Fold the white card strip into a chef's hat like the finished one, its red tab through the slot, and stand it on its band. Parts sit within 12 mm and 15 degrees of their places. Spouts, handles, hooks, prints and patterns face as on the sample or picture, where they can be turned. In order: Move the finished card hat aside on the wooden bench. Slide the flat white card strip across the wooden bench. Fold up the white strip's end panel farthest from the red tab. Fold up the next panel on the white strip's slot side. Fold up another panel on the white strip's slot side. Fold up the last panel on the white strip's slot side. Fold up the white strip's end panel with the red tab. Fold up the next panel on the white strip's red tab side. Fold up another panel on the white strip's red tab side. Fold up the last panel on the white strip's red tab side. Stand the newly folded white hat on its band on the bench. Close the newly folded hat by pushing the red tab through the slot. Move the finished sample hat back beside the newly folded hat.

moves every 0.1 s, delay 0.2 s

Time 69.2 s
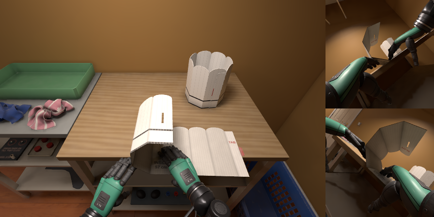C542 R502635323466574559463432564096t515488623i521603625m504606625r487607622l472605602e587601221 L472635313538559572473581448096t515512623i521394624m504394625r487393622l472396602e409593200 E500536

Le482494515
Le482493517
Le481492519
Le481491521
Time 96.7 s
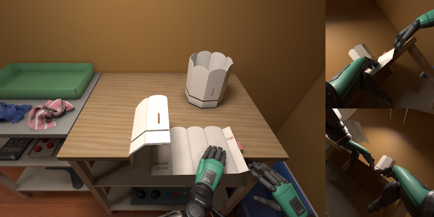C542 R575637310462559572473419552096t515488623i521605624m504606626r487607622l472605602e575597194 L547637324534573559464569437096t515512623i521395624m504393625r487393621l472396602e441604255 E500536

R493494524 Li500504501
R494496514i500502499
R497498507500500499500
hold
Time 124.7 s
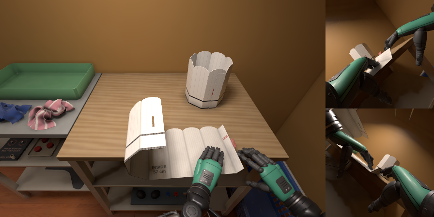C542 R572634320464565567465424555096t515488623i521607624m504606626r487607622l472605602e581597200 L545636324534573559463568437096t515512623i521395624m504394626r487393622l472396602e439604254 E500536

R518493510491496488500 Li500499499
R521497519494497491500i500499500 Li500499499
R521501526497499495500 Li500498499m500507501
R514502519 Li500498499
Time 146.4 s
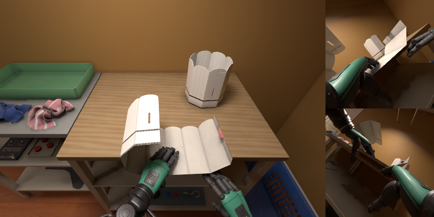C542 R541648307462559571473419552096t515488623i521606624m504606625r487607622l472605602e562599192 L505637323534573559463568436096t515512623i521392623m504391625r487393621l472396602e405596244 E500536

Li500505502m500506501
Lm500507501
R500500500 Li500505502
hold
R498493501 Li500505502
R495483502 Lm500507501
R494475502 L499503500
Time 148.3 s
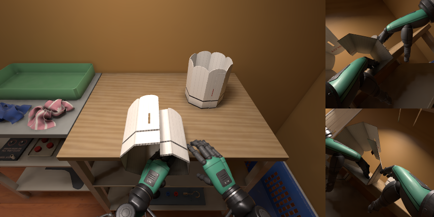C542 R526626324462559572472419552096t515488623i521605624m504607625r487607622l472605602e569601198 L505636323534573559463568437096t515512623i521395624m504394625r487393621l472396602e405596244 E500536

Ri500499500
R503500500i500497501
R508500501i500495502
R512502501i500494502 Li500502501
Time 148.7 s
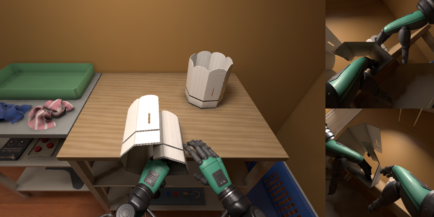C542 R524626323462558572473419552096t515488623i521605623m504607625r487607622l472605602e568601198 L504636323534573559463568437096t515512623i521395624m504394626r487393621l472396602e405596244 E500536

R514505501i500494502
R514507501i500494501
R513508501i500495501 Lm500506500
R512510495i500504499e501499497
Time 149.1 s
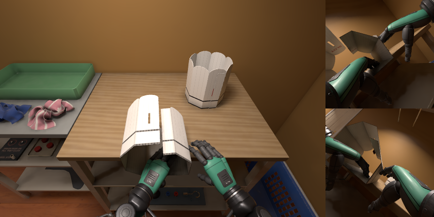C542 R529627324462558572472419551096t515488623i521599626m504607625r487607622l472605602e569601198 L504636323534573559463568437096t515512623i521394624m504394626r487393621l472396602e405596244 E500536

R511511486i500509498
R510514477i500509498 L499493500
R509515472i500505499 L497478500
R504522472 L495472500499500501500i500501500
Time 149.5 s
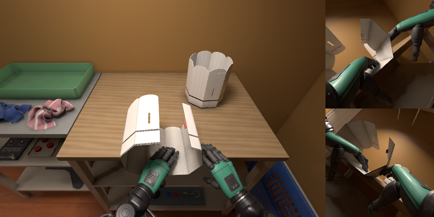C542 R534630321462558572472419551096t515488623i521600625m504607625r487607622l472605602e569600196 L504636323534573559463568437096t515512623i521394624m504393625r487393621l472396602e405596244 E500536

R498530475 L494479500499499502500i500498499m500497500
R495533481499500501500 L486489500499497505500m500495500
R495531488e489503504 L472495499499495509500
R492524492 L465500498499494512500i500499500
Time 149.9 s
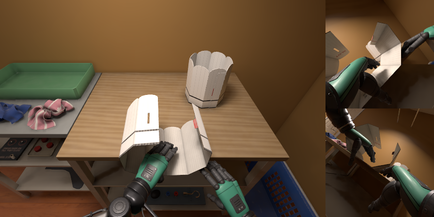C542 R536640310463558572472419551096t515488623i521606624m504607625r487607622l472605602e561597189 L503628323533575558462566435096t515512623i521396625m504399626r487393621l472396602e401592246 E500536

R485515494 L466505498499493512500m500499500
R476507496 L476511498499495508500
R468502500e488501500 L489517499
R473497503e497501501 L498518500
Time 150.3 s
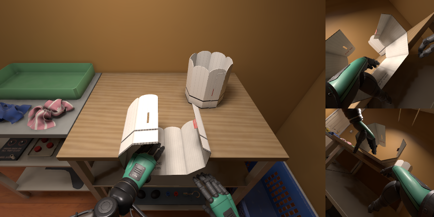C542 R532650305462559572473419552096t515488623i521605624m504607625r487607622l472605602e556598190 L489628322516579559459560431096t515512623i521394624m504394626r487393621l472396602e394587245 E500536

R488493506e506501502 L501516500
R498493505e508500502 L501510500
L500505499
hold
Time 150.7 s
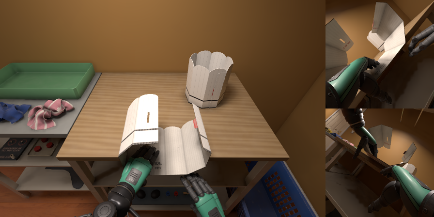C542 R522649306462559571473419552096t515488623i521605624m504607625r487607622l472605602e554598191 L486634322513580559458558430096t515512623i521394624m504394626r487393621l472396602e394588243 E500536

L500502500499500501500m500501500
Li501504501
Lm500502500
L500502500i501505502
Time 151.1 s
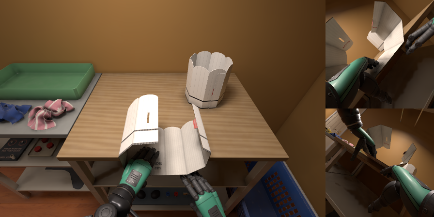C542 R522649307462559571473419552096t515488623i521605624m504607625r487607622l472605602e555599191 L486635322513580559458558430096t515512623i521392623m504392625r487393621l472396602e395588243 E500536

Lm500502500
Li501506502m500503500
Lm500503501
Li501506502
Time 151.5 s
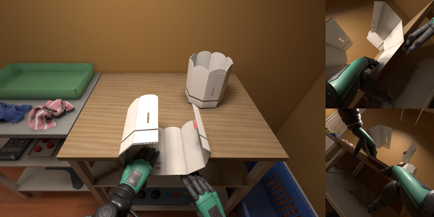C542 R522649307462559571473419552096t515488623i521605624m504607625r487607622l472605602e555599191 L486635322513580559458558430096t515512623i521392623m504393625r487393621l472396602e395588243 E500536

Li500507502
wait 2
Li501507503
R498494500 Li501508503
R495483501 Lm501502500
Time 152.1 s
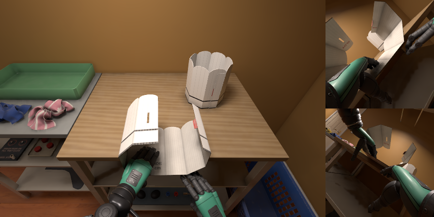C542 R522649307462559571473419552096t515488623i521605624m504607625r487607622l472605602e555599191 L486635322513580559458559430096t515512623i521393623m504393625r487393621l472396602e395588243 E500536

R495475500 L500503500499500499500
R497472500501500500500 L500504500500501497500i501508502
R497472509 L500505500500502495500
R493473526e519508514 L500506500500502492500
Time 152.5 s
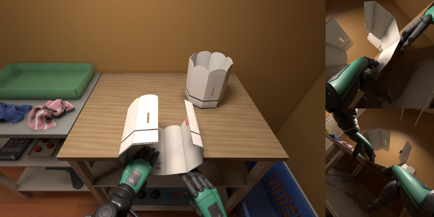C542 R521641307462559571473419552096t515488623i521605624m504606625r487607622l472605602e556597189 L486635322514579560459560431096t515512623i521394624m504394625r487393621l472396602e395588243 E500536

R488476537500500499500e522515527 L501507500500502492500i500508502
R484480539 L501506500500501493500i500511503
R482483529i501502499 L500505500500501496500i500512503m500502501
R481487514 L500505500499501498500i500514504
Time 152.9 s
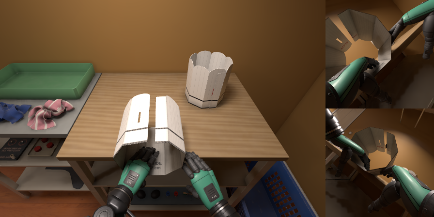C542 R517631318462559571472419552096t515488623i520604625m504607625r487607622l472605602e562599193 L487636323524576561464565433096t515512623i521394624m504394625r487393621l472396602e394588241 E500536

R482492502i501503499 L500504499i500514504
R485495499
R489498500i501506498 Li500513503
R493499501
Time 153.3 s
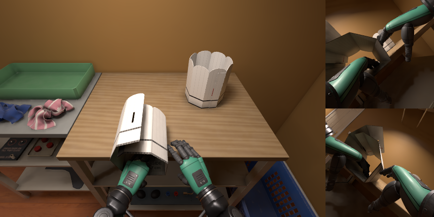C542 R509626323462559572473419552096t515488623i521603625m504607625r487607622l472605602e564603201 L487636323527574562466567434096t515512623i521396625m504394625r487393621l472396602e394589240 E500536

R495500500 Lm500501501
hold
R502501500
R507501500i501500500
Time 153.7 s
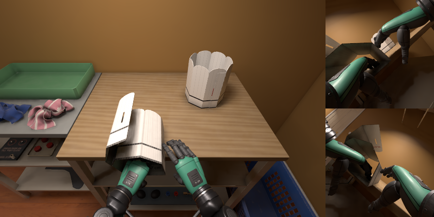C542 R507625323462559572473419552096t515488623i521607624m504607625r487607622l472605602e562603201 L487636323527574562466567434096t515512623i521396625m504394626r487393621l472396602e394589240 E500536

R512503500 Lm500501500
R514505501
R514508500i500499500
R512509496e501497495
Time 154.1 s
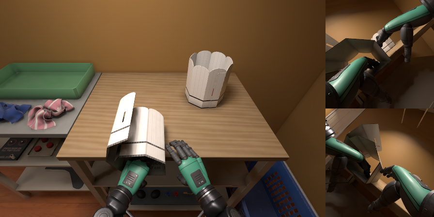C542 R510626323462559572472419552096t515488623i522608624m504607625r487607622l472605602e563603200 L487636323527574562466567434096t515512623i521396625m504394626r487393621l472396602e394589240 E500536

R511510489i499499500
R510512482
R508515476
R506516472
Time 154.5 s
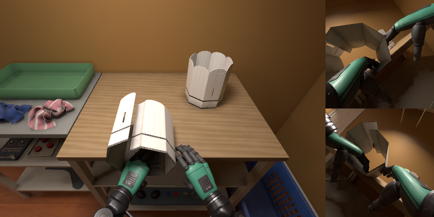C542 R515630321462559572472419552096t515488623i521606624m504607625r487607622l472605602e563602198 L487636323527574561466567434096t515512623i521396625m504394626r487393621l472396602e394589240 E500536

R505513476 Lm500501500
R503507488
hold
hold
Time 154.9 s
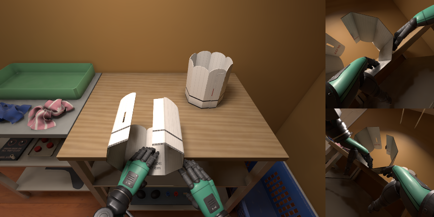C542 R518636310463559572472419552096t515488623i521606624m504607625r487607622l472605602e557597189 L487636323527574561466567434096t515512623i521396625m504394625r487393621l472396602e394589240 E500536

hold
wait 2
R499500500
Li501513503
R499500500 Lm501500500
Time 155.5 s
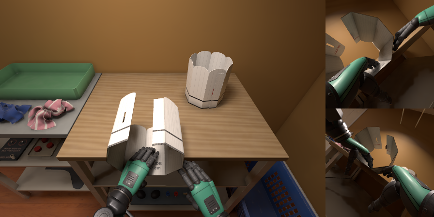C542 R518636310463559572472419552096t515488623i521606624m504607625r487607622l472605602e556597189 L487636323527574561466567434096t515512623i521396625m504394625r487393621l472396602e394589240 E500536

hold
hold
hold
Li500513503m500501500
hold
hold
Lm499501500
hold
hold
hold
hold
Lm500501501
hold
hold
hold
hold
hold
hold
hold
Li500513503
hold
hold
hold
Lm501501500
hold
hold
hold
Lm500501500
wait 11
Lm499501501
hold
hold
Lm500501500
hold
hold
hold
hold
hold
hold
Lm501501500
hold
hold
hold
Ri501500500r500492501l500498501 Lm500501500
Ri502500500m501500500r500461496l501480507
Ri503500500m502500500r502437471l505448499
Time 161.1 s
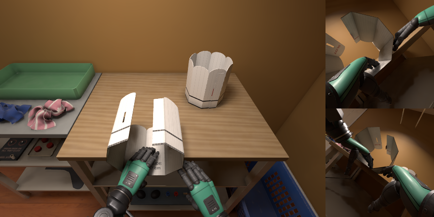C542 R518636310463559572472419552096t515488623i521606624m504607625r487607622l472605602e556597189 L487636323527574561466567434096t515512623i521396625m504394625r487393621l472396602e394589240 E500536

Rr503447450l507438471
Rr502473454l505459452
Rr501496473l502487463
Rr500500491l500502484
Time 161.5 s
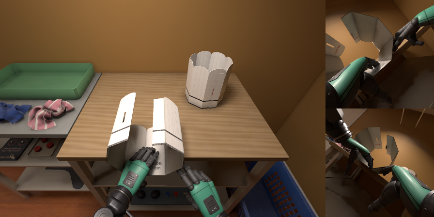C542 R518636310463559572472419552096t515488623i524606624m506607625r490541583l478542589e556597189 L487636323527574561466567434096t515512623i521396625m504394625r487393621l472396602e394589240 E500536

Rr500501496l500501496
Rl501500498 L499501499498500502500
Rl500500498 L497485500498499507500m500501501
L496469498498499512500
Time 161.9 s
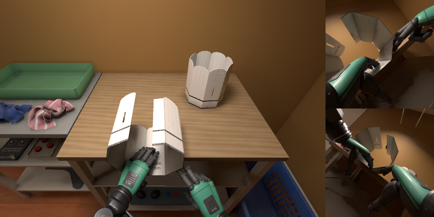C542 R518636310463559572472419552096t515488623i524606624m506607625r490540567l478539562e556597189 L487636323527574561466567434096t515512623i521396625m504394625r487393621l472396602e394589240 E500536

Rl500500499 L497472483499499508500i500505501
L499485465502499501500i500490498m500499500
L498494456504499496500i500487497
R502498499 L496495456505498494500i500489497
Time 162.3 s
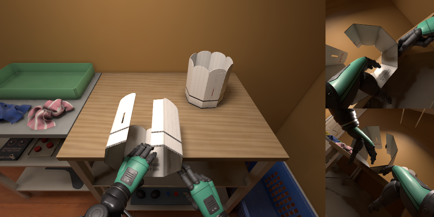C542 R518636310463559572472419552096t515488623i524606624m506607625r490540566l478539560e556597188 L486627318518578560461562432096t515512623i521408627m504394626r487393621l472396602e391585241 E500536

R510494497500499501500 L493496457506497492500
R519488494501498501500e518494493 L490496459507496491500
R516473495502498501500e524492492 L485494466506498494500
R507461499502498502500e525492494 L480492476503502499500
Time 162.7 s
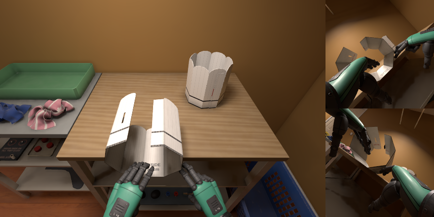C542 R520635309461559571472419552096t515488623i524606624m506607625r490540566l478539560e558597188 L484624300523571567469571436096t515512623i521396625m504394626r487393621l472396602e387582231 E500536

R495471501502498501500 L472491489500506507500
R486489500501498500500 L466490499498509513500
R479499494501497501500 L462489505498510515500
R475500489501495501500 L459488507498511515500
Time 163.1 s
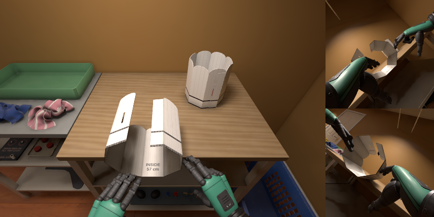C542 R522623308459556572472417548096t515488623i524606624m506607625r490540566l478539560e567594186 L474621292523569568464571440096t515512623i521396625m504394626r487393621l472396602e379571227 E500536

R472501488502494501500 L458488508497511515500
R471501491502494501500e496502503 L457487509497510515500
R471501494501494501500 L457487510498510515500
R471501497501494501500 L458486511498510516500
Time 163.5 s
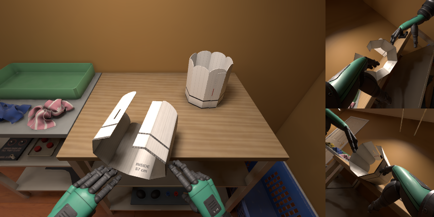C542 R511623304453554570470416544096t515488623i524606624m506607625r490540566l478539560e564594185 L457616294518576562440559445096t515512623i521396625m504394626r487393621l472396602e371544231 E500536

R470501499501494501500 L461485512497510516500
R470501501501494501500 L464483513497510515500
R471501503501494501500 L469483513497510515500
R471501505501494501500e498511518 L475482514497510515500
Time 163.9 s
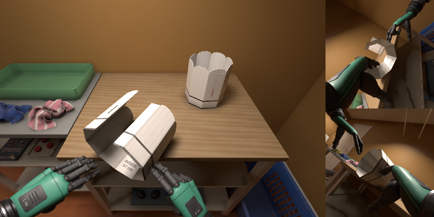C542 R498623303447552567467415540096t515488623i524606624m506607625r490540566l478539560e562596188 L439610299509581557421541454096t515512623i521396625m504394626r487393621l472396602e372517231 E500536

R472500508501495501500e499512521 L483480515498510515500
R473500510501495501500e497512523 L490477517498509515500
R473501512501494501500e494512524 L495468522498507512500
R475501513501494501500e494511526 L499459527499505508500e534457512
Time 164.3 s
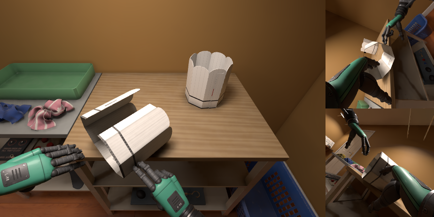C542 R485623306441550563465413536096t515488623i524606624m506607625r490540566l478539560e560601195 L430602304498584554408520466096t515512623i521396625m504394626r487393621l472396602e379500231 E500536

R480500512500496501500 L504455529499504505500e535461509
R487500508500497500500 L506454529500503504500e535467505
R498500494 L507455529500503504500e531474501
R508500482 L509455528499502503500e518486496
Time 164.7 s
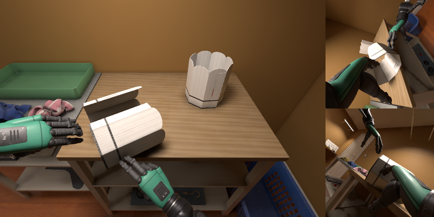C542 R475623311436548559465413533096t515488623i524606624m506607625r490540566l478539560e557605205 L430586315492585552404508473096t515512623i521396625m504394626r487393621l472396602e392483234 E500536

R508499484 L511455528499502503500e507494494
L511456527500502503500e502498497
L510466523e500500501
L508476517500501501500e500501502
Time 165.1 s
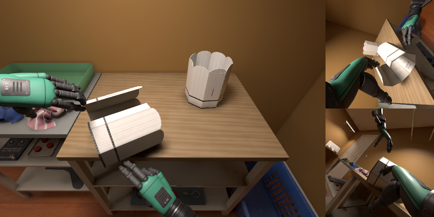C542 R477623306435549559464413532096t515488623i524606624m506607625r490540566l478539560e559604202 L434567327489585552403502477096t515512623i521396625m504394626r487393621l472396602e402475234 E500536

L505488509e499501502
L502495502e499501500
Le499500499
hold
